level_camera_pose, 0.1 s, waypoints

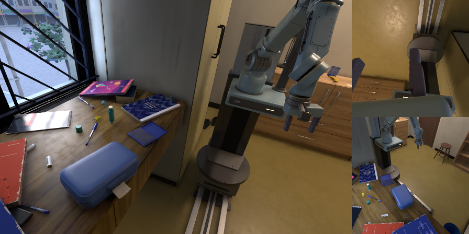R 426 332 522, 7 99 -10, -99 8 9, 72. Base. Camera 527, 6 54 84, 99 -11 0
R607583380507599490401508509072 B500500500

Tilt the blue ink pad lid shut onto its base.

R606584380508599491401508509072 B557500500
